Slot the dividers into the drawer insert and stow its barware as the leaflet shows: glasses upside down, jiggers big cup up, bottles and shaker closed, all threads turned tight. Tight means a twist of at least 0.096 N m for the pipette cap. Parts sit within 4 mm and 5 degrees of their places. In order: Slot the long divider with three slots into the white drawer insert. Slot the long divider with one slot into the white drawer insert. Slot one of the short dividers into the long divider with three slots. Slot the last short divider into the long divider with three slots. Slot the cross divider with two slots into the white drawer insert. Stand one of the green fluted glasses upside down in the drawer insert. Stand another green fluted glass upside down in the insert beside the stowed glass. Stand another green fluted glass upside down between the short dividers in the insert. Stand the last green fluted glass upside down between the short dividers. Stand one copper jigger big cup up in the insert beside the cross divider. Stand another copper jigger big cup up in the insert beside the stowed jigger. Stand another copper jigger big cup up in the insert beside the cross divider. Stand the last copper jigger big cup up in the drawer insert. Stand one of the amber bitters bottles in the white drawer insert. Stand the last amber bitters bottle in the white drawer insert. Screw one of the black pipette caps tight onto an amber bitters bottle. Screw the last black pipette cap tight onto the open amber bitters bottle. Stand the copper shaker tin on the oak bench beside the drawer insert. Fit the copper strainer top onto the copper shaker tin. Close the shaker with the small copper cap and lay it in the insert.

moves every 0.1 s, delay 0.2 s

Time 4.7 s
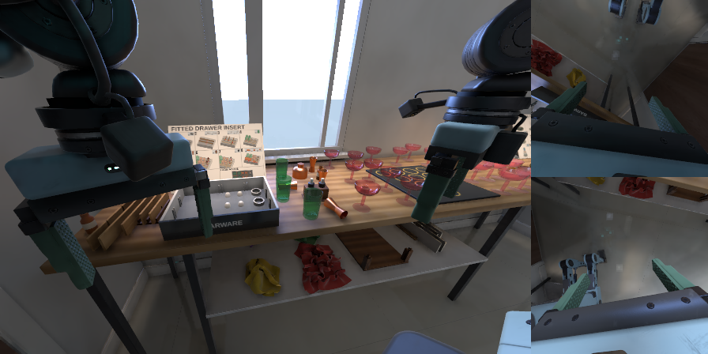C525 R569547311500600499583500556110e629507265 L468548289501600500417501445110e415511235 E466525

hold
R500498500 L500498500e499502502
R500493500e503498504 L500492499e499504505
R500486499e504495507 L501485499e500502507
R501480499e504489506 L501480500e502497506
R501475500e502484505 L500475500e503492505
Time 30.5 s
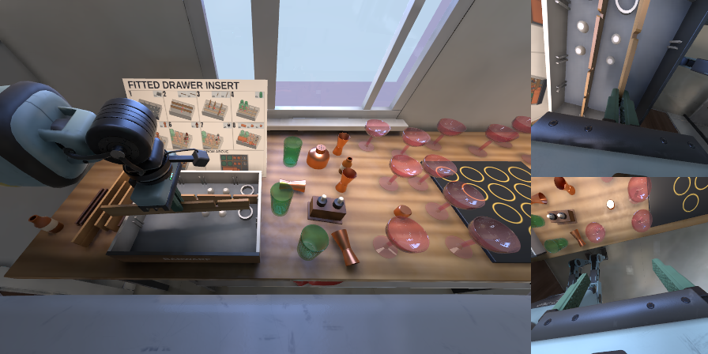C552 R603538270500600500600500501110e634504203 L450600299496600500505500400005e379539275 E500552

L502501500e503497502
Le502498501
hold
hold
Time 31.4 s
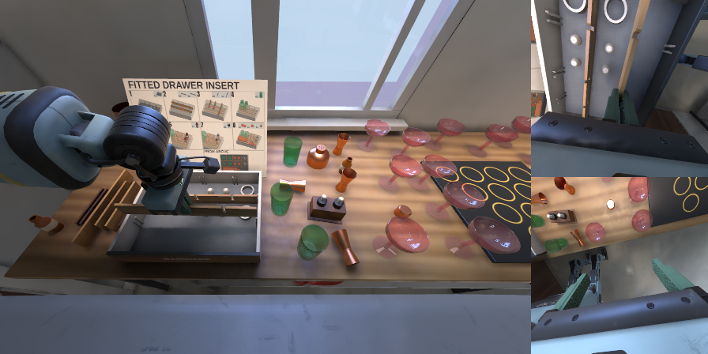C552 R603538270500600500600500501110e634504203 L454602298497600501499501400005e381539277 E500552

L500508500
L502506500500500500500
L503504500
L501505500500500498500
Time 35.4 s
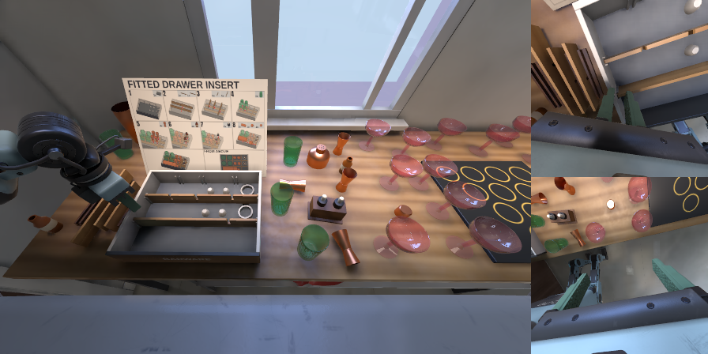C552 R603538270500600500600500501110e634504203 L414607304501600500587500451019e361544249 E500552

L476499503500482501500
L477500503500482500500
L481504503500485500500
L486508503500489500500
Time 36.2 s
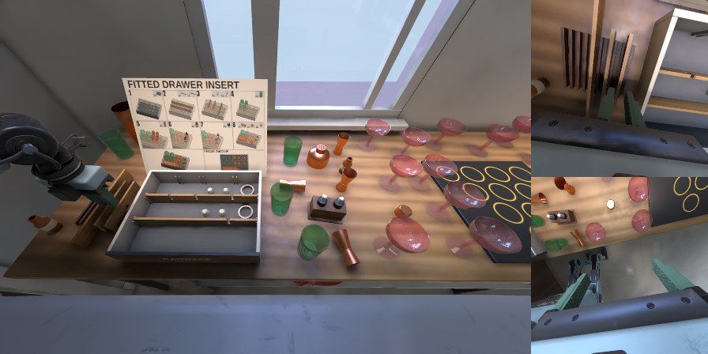C552 R603538270500600500600500501110e634504203 L397609307501600500600500492019e358546240 E500552

L500500500
hold
hold
L501511500e500497501
L501521501e501500503
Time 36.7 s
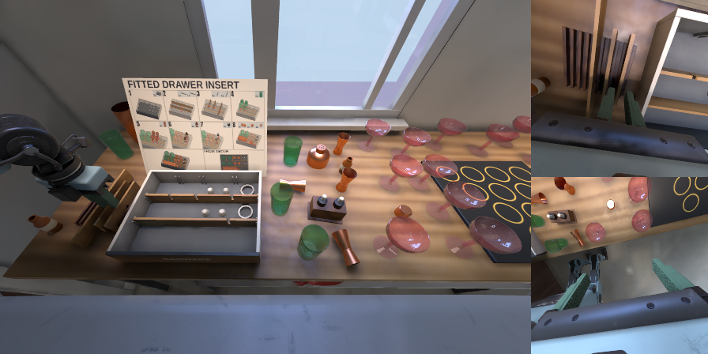C552 R603538270500600500600500501110e634504203 L397610307500600500600500493019e358546241 E500552

L500520501
L500516500
L500510500
L500506500
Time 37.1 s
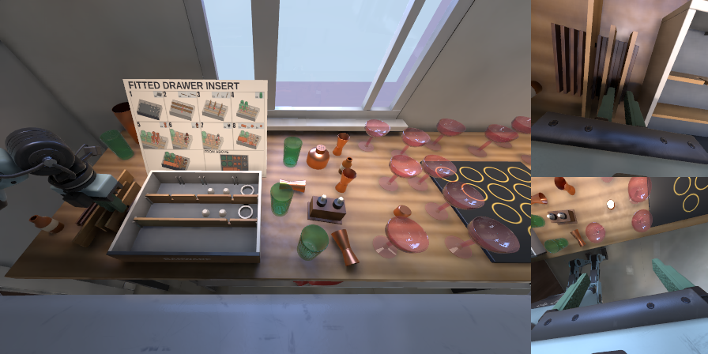C552 R603538270500600500600500501110e634505203 L398618307500600500600500493019e358547242 E500552

L500503500
hold
hold
L500500500500500500481
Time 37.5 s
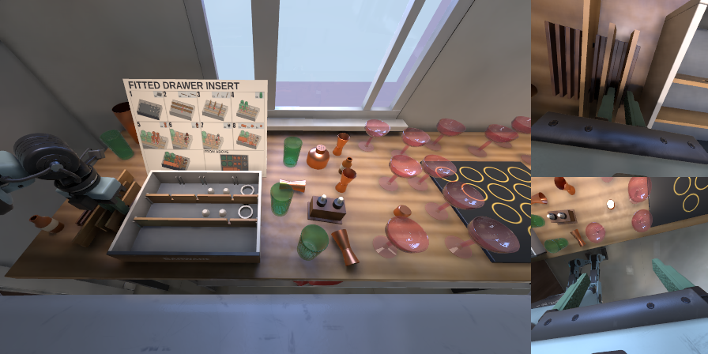C552 R603538270500600500600500501110e634505203 L398620307500600500600500493019e358548243 E500552

hold
hold
hold
hold
hold
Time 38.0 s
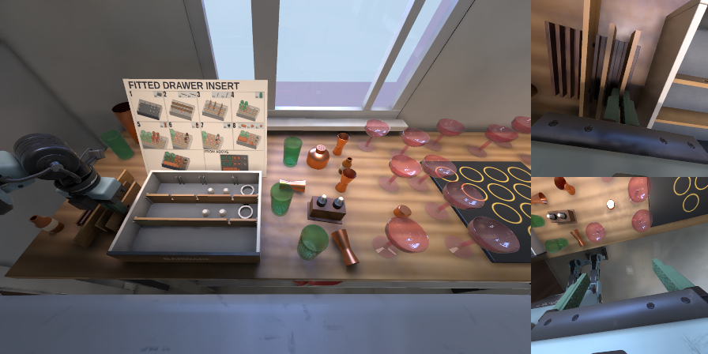C552 R603538270500600500600500501110e634505203 L398620307500600500600500493005e358548243 E500552

L500487500
L500474500
L500468500
L502467500
L514470502500499500500
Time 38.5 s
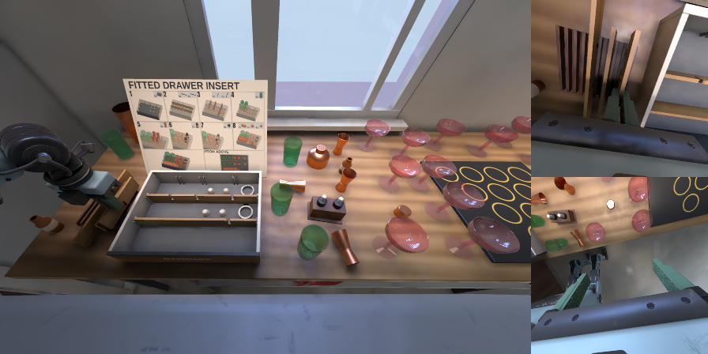C552 R603538270500600500600500501110e634505203 L397613307500600500600500493005e358547242 E500552

L527477504500498499500
L537487507500498500500e510491526
L544496508500498500500
L546500508500498499500
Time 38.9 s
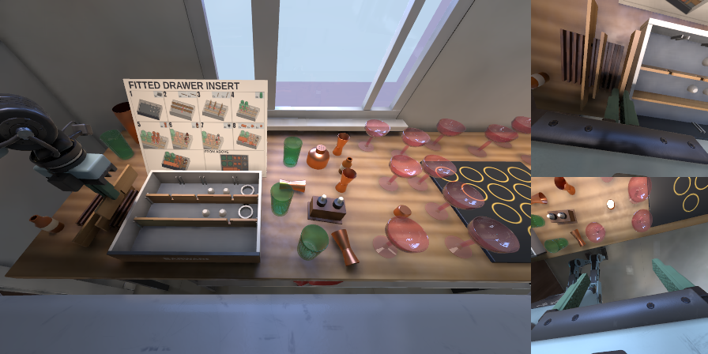C552 R603538270500600500600500501110e634505203 L406601308500600500600500495005e359544244 E500552

L544501507500498499500
L535505505500498500500
L524509504
L513507502500499499500
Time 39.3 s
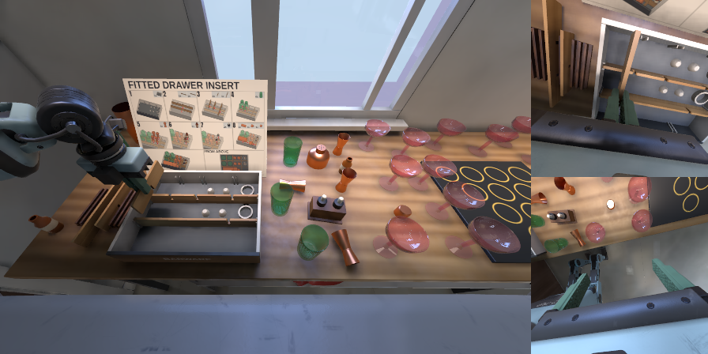C552 R603538270500600500600500501110e634504203 L425601311500600500600500498005e366541259 E500552

L505504501
hold
hold
hold
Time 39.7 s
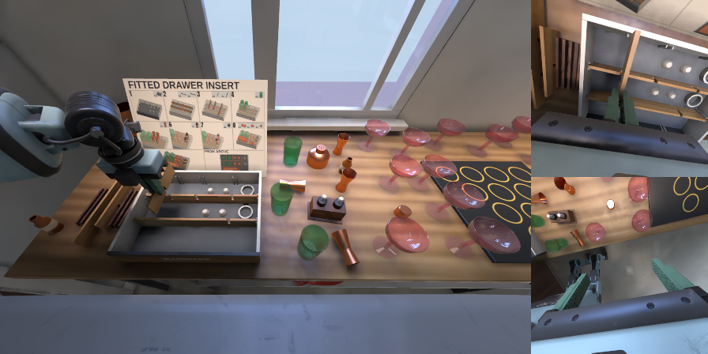C552 R603538270500600500600500501110e634504203 L430604312501600500600499499005e369542264 E500552

L500500500
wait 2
L501501500
L501503501
L501506501
L500508501
L499507501
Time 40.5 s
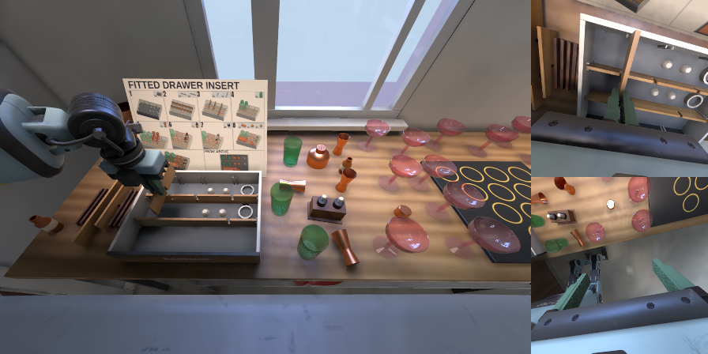C552 R603538270500600500600500501110e634504203 L430604313501600500600499499005e369543264 E500552

L500506502
L500507501
L500509501e502500502
L500511500
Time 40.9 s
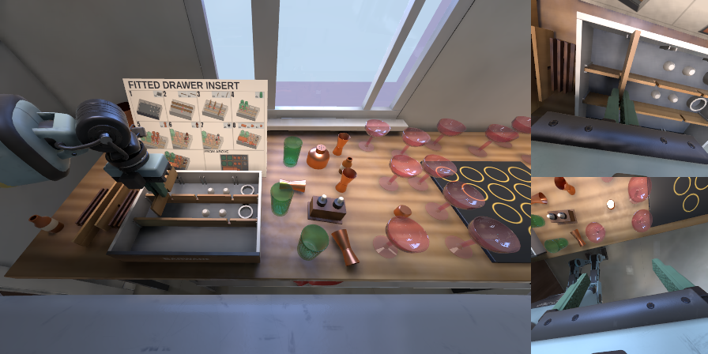C552 R603538270500600500600500501110e634505203 L431608313501600500600499499005e370544265 E500552

L500511500
L500515500
L500518500
L500519500
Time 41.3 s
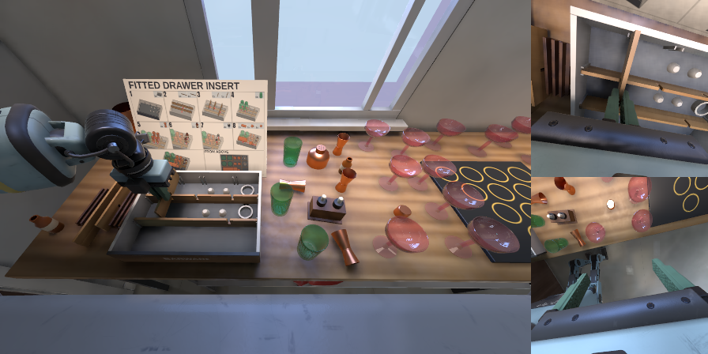C552 R603538270500600500600500501110e634505203 L430614313501600500600499499005e370546265 E500552

L500517500
L500510500
hold
hold
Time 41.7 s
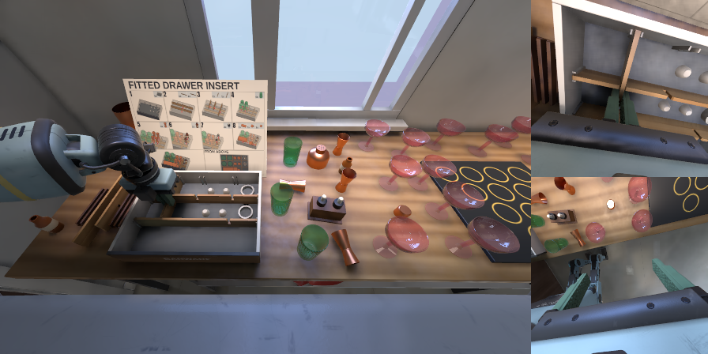C552 R603538270500600500600500501110e634505203 L430620313501600500600499499005e371548266 E500552

L500502500500500500511
hold
hold
hold
L500491500
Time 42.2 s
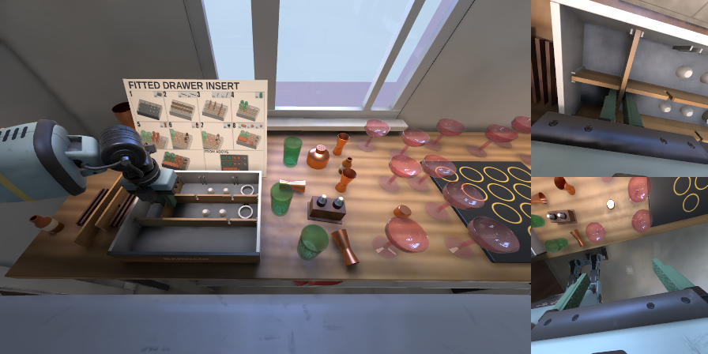C552 R603538270500600500600500501110e634505203 L430621313501600500600499499016e371549266 E500552

L499476499
L491469498
L476470497500501500500
L461476495499502501503e483490473
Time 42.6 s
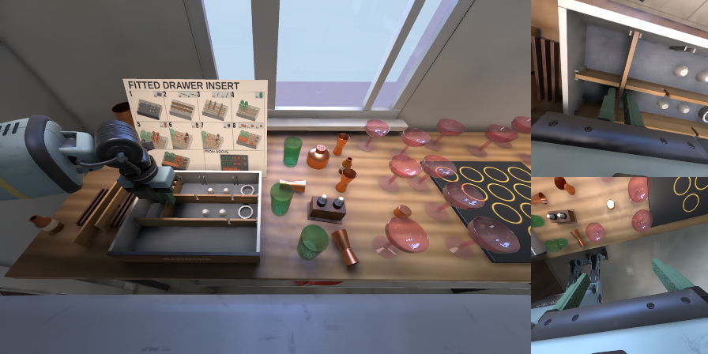C552 R603538270500600500600500501110e634505203 L430616313501600500600499499016e370547265 E500552

L452484493500502501500e481493466
L448493493500502500500
L447501492500503500500
L452507493
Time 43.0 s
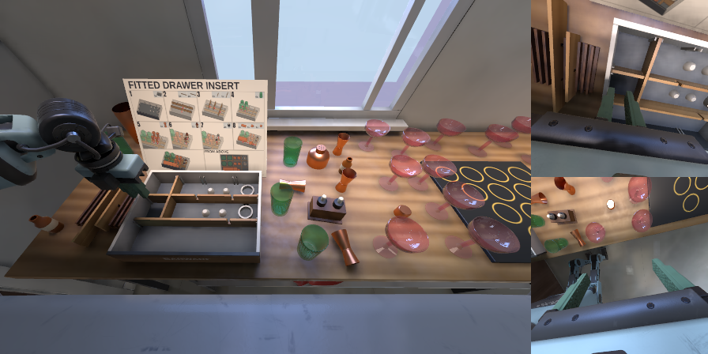C552 R603538270500600500600500501110e634505203 L415605311500600500600500497019e363543253 E500552

L462513495500502500500
L476513498
L487508499
L495503499500500501500
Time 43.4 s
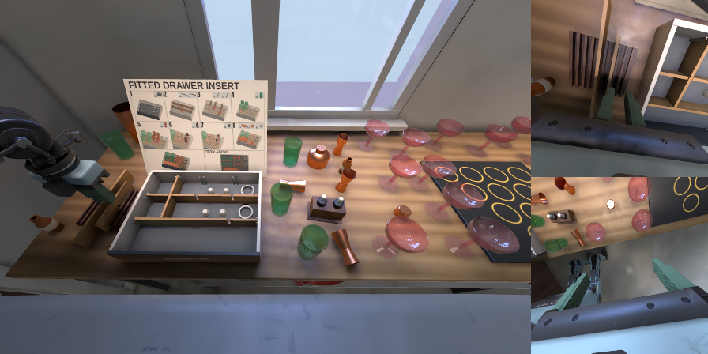C552 R603538270500600500600500501110e634505203 L394608308501600501600499493019e357546240 E500552

hold
L500500500
hold
hold
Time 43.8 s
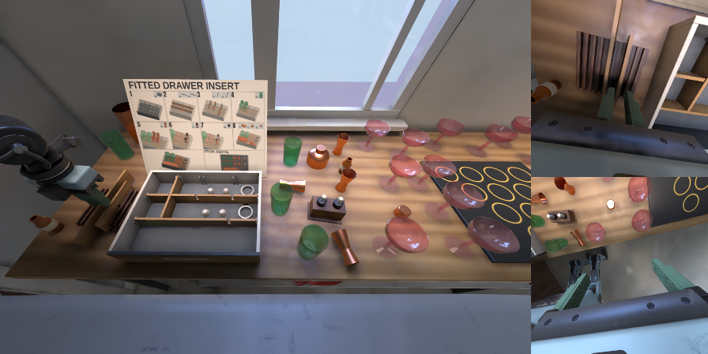C552 R603538270500600500600500501110e634505203 L391610307500600500600500493019e357546238 E500552

hold
L500511500
L500521500
L500522500
L500516500
L500510500
